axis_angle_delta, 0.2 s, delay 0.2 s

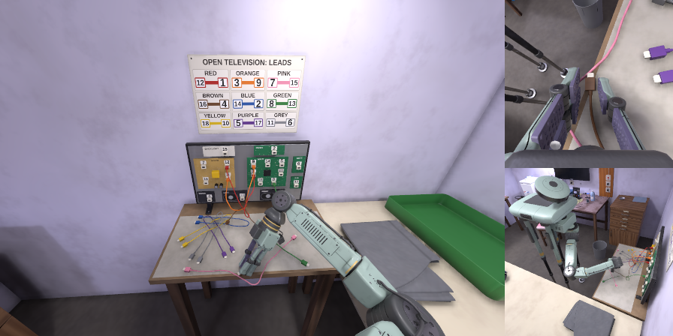R 596 -2 28, -38 55 -75, 91 35 -22, 22. Base. Head -3 27. Camera 248 -5 566, 89 -5 -45, -5 -100 0

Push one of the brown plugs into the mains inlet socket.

position: -0.1 0.0 -0.3; rotation: -0.64 -0.61 -0.46 0.2; gripper: 0.0
